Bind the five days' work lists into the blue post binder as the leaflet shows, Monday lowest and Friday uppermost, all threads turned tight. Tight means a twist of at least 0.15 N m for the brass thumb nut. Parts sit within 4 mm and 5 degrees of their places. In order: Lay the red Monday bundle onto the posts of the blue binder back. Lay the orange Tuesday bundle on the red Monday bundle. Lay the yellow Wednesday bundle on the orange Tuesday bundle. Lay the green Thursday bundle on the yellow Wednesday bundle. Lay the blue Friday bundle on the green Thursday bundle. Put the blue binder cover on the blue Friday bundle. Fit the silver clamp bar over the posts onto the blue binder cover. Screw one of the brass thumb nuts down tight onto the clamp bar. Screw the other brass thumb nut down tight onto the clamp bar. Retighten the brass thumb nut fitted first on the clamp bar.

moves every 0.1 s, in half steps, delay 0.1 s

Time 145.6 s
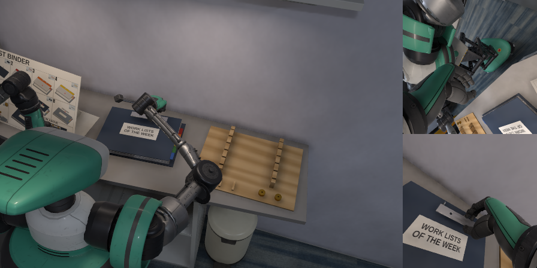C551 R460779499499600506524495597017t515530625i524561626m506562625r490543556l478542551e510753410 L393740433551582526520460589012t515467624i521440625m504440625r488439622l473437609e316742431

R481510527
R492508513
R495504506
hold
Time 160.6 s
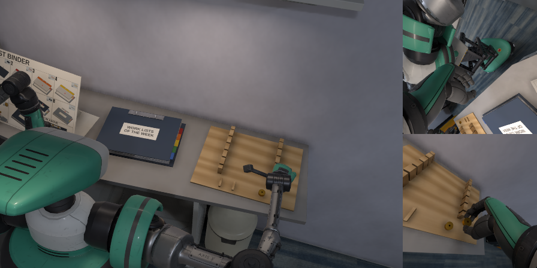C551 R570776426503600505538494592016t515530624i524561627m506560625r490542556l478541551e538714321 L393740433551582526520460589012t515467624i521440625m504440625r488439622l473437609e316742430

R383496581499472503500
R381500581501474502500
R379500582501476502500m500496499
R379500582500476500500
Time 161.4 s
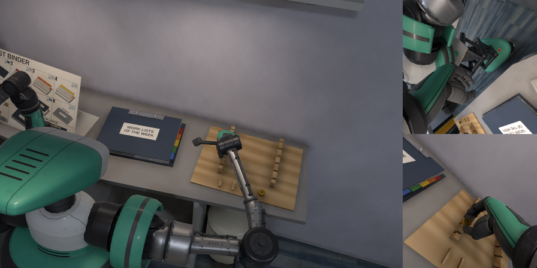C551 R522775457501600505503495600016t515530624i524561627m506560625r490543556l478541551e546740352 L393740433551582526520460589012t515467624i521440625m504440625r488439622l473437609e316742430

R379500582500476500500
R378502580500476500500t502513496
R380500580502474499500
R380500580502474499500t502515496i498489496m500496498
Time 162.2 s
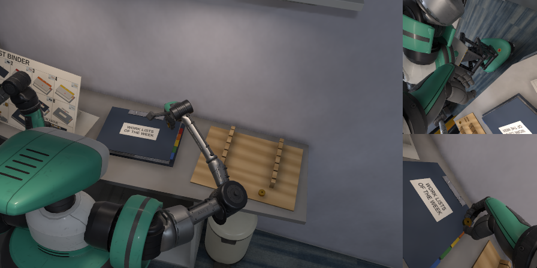C551 R474776490499600504469496595015t514530624i525560626m506560625r490543556l478541551e524753398 L393740433551582526520460589012t515467624i521440625m504440625r488439622l473437609e316742431

R386502578503478501500t503518495
R395502573502480499500
R412508559502486499500
R433512546503492501500
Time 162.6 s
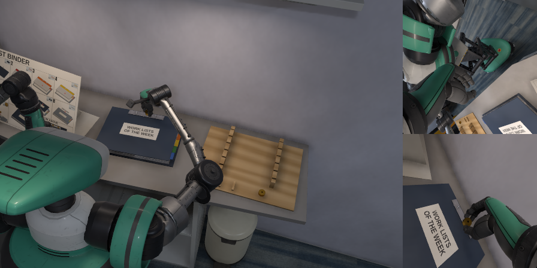C551 R452776505498600504454496589015t514530624i525561626m506560625r490543556l478541551e506750413 L393740433551582526520460589012t515467624i521440625m504440625r488439622l473437609e316742431

R456516533
R474512523
R489510512
Rt503513497i497490497m500497499
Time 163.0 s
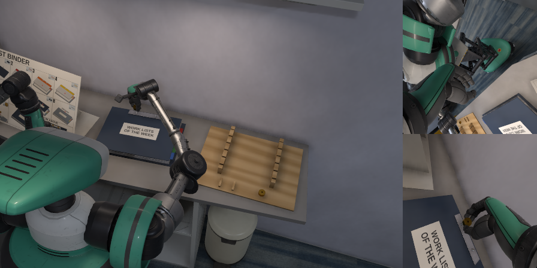C551 R443779511498600504452495588015t514530624i525561626m506560625r490543556l478541551e498750417 L393740433551582526520460589012t515467624i521440625m504440625r488439622l473437609e316742431

R500504500
hold
hold
hold
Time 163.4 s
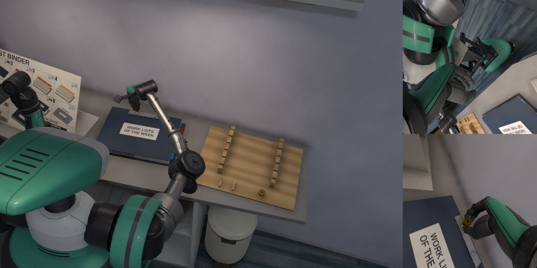C551 R443779511497600505452495588016t515530625i524561626m506560625r490543556l478541551e498750417 L393740433551582526520460589012t515467624i521440625m504440625r488439622l473437609e316742431

R502498499
R504500499
R508504498
R506506498e506496498
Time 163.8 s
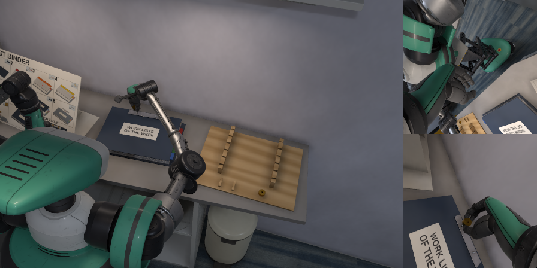C551 R443780511497600505452494588016t515530625i524561626m506560625r490543556l478541551e499751416 L393740433551582526520460589012t515467624i521440625m504440625r488439622l473437609e316742431

R502504499
R500504500
R499506498
R499506498
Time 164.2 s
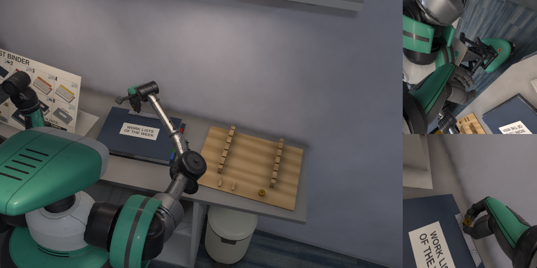C551 R444781511497600505452494588016t515530625i524561626m506560625r490543556l478541551e499750416 L393740433551582526520460589012t515467624i521440625m504440625r488439622l473437609e316741430

R500504500
R502506499
R502506499
R500508500
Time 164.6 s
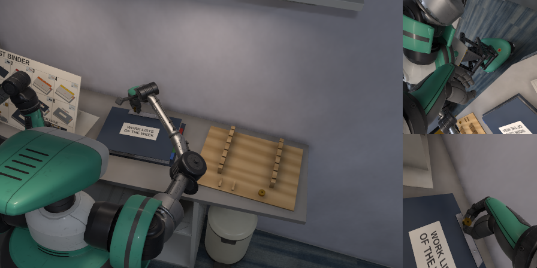C551 R444782511497600505452494588016t515530625i524561626m506560625r490543556l478541551e499751416 L393740433551582526520460589012t515467624i521440625m504440625r488439622l473437609e316741430

R500508500
R500508500
R502508499
R500508500499500498500
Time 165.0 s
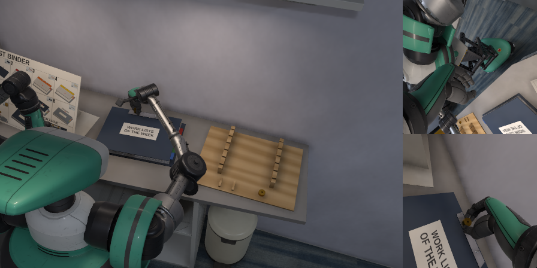C551 R444784511497600505452494588016t515530625i524561626m506560625r490543556l478541551e499752416 L393740433551582526520460589012t515467624i521440625m504440625r488439622l473437609e316741430

R502508499t501514496i498489496
R500498500500500500500t501517495i498488496m500496499
hold
hold
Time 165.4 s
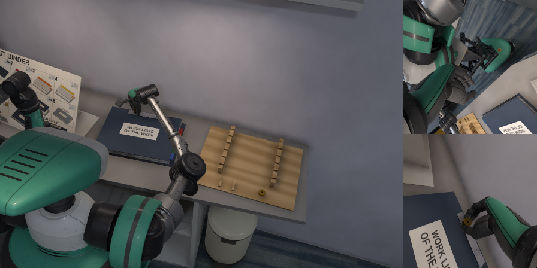C551 R443784511498600505452495588016t515530625i524561626m506560625r490543556l478541551e499752416 L393740433551582526520460589012t515467624i521440625m504440625r488439622l473437609e316741430

Ri498488496m500496498
hold
hold
R500500500499530498500
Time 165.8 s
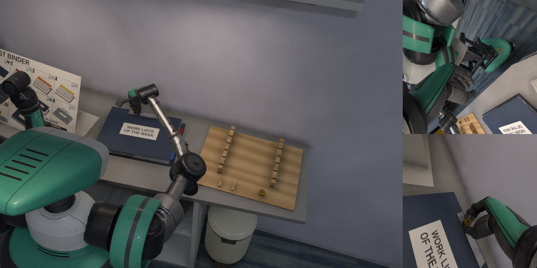C551 R444784511497600505452495588016t515530625i525561626m506560625r490543556l478541551e499752416 L393740433551582526520460589012t515467624i521440625m504440625r488439622l473437609e316741430

R500500500499558498500t501513496i498490497m500498499
R500500500499574498500m500497499
R500500500500576500500t503515495i497489496m500496498
R500500500500576500500t504517495i497488496m500495498
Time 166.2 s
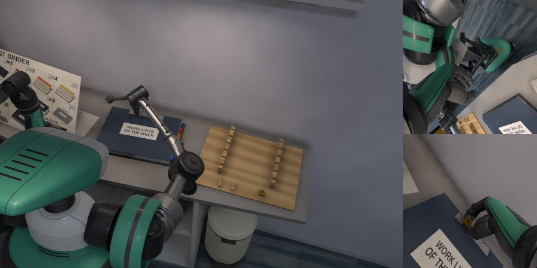C551 R443784510500600505488495599016t513530624i525560626m506561625r490543556l478541551e498752416 L393740433551582526520460589012t515467624i521440625m504440625r488439622l473437609e316741430

R500500500501572497500t504518495m500494498
R500498500501548497500t504519494i497488496
Rm500495498
Rt504516495i498489496m500496498
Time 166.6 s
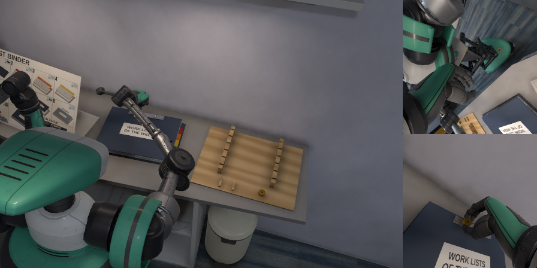C551 R443784510502600505529495596015t513530624i524560626m506560625r490543556l478541551e490751419 L393740433551582526520460589012t515467624i521440625m504440625r488439622l473437609e316741430

Rt504513497i498490497m500497499
Rt504515496
R498500501t502508498i498495498m500498499
R491500499t499500500i500500499m500500499
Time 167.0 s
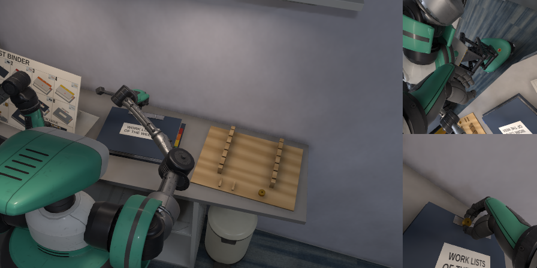C551 R443784511502600505529495596016t514529625i524560626m506560626r490543556l478541551e490751419 L393740433551582526520460589012t515467624i521440625m504440625r488439622l473437609e316741430

R478500496501500502500t500499500i500501500m500501500
R464500492t500499500i500502500m500502500
R467500487t501498500i500502500m500501500
R490500480498498501500t500497500i500503500m500498499e512500498
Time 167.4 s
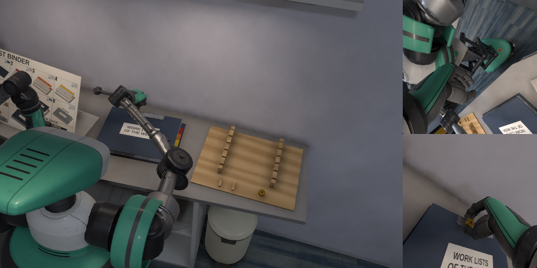C551 R440784510501600505529494596022t513528625i524562626m506567627r490543556l478541551e488751419 L394740434551582526520460589012t515467624i521440625m504440625r488439622l473437609e316741430

R517500480t501493500i500509500m500502498r500499504l500499503
R534502481t501496500
R537502484i499505500m499496497r500498507l501498506
R534500489i499500499m499495497l501499504
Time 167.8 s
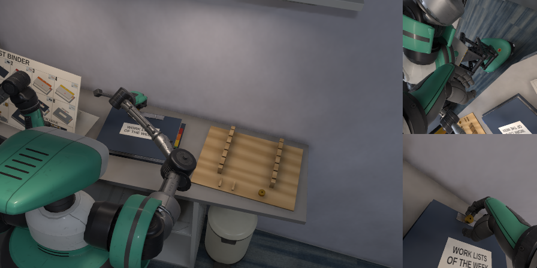C551 R443784507501600505528495596036t514523625i525575626m506573626r490541560l478540554e493752418 L393740434551582526520460589012t515467624i521440625m504440625r488439622l473437609e316742430

R528500508i498495499m500496498r500500503l500500502
R513500536i498493499m500499501r500500502l500500502
R492500549m500501501r500500502
R468500537i500499500m500501501l501499502
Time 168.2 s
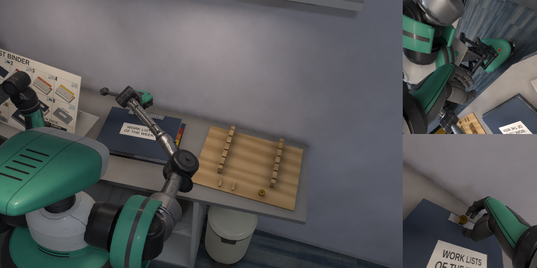C551 R446784512501600504528496596032t514522625i523569625m506570625r490540564l478539558e491750419 L393740433551582526520460589012t515467624i521440625m504440625r488439622l473437609e316742430

R454500508t501501500i501501500r500500502
R449498476t506506500l501500501
R469500462t506508499
R500502466t502503500
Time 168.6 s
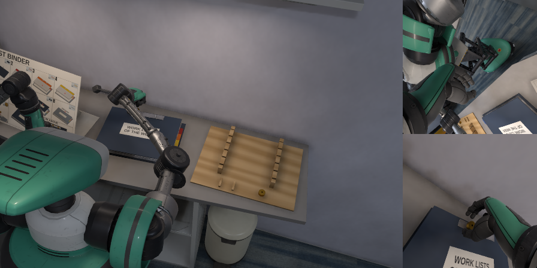C551 R438784511501600504528495596033t515523625i524570625m506571625r490540566l479539559e486750420 L393740433551582526520460589012t515467624i521440625m504440625r488439622l473437609e316742430

R525500480t500500499e532504490
R535500485t499499500m500496499e534500489
R536500487m500493499
R534500489m499492498
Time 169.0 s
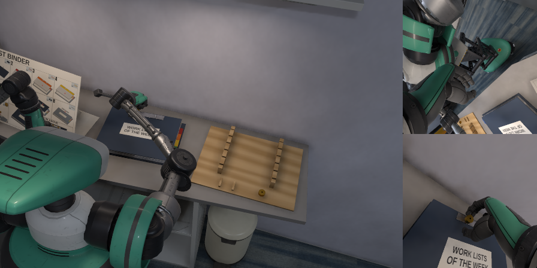C551 R443784507501600505528495596035t515523624i525574626m507573626r490541566l479539559e493752418 L393740434551582526520460589012t515467624i521440625m504440625r488439622l473437609e316741430

R528500508i498495499
R516500537i498493499m500499500
R492500549m500502500
R468498537i500499500
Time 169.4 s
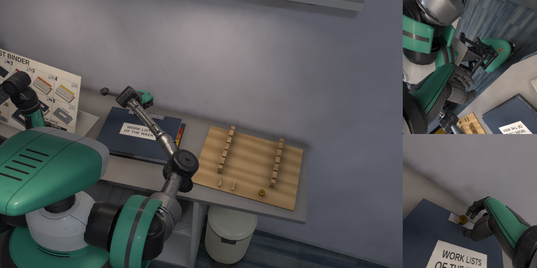C551 R447784511501600504528496596031t515523624i523569625m506568625r490541566l479539559e493751418 L393740433551582526520460589012t515467624i521440625m504440625r488439622l473437609e316741430

R452498509i500501500m500501500
R449498476t506505500
R469500462t506508500
R500500466t502502500
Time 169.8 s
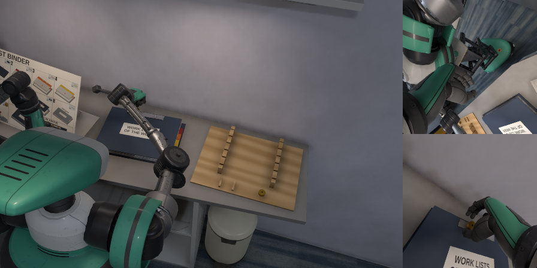C551 R438784510501600505528495596032t515523624i523570625m506570625r490541566l479539559e487751420 L393740433551582526520460589012t515467624i521440625m504440625r488439622l473437609e316741430

R525500480
R535500485t499499500e535502491
R538502486m499493499
R537500491i500499500m499492498
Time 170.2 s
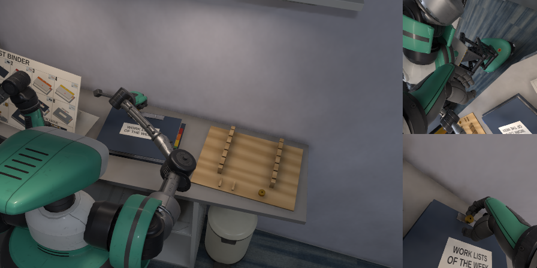C551 R443784507501600505528495596035t515524624i524575626m506573626r490541566l479539559e493752418 L393740434551582526520460589012t515467624i521440625m504440625r488439622l473437609e316742430

R530500507i499495500m500494499
R515500535i499493499m500499500
R492498549m500502501
R466498540i500499500
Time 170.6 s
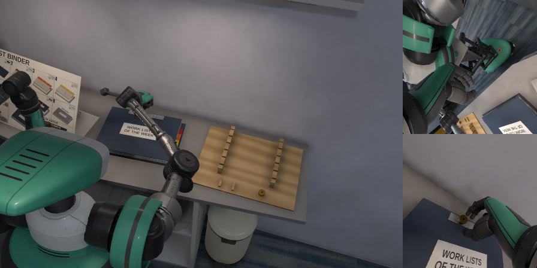C551 R447784511501600504528496596030t515523624i524569625m506568625r490541566l479539559e494752418 L393740433551582526520460589012t515467624i521440625m504440625r488439622l473437609e316741430

R452498509i500501500
R449498476t506506500
R470500463t506508499i500501500
R500502466t502502500
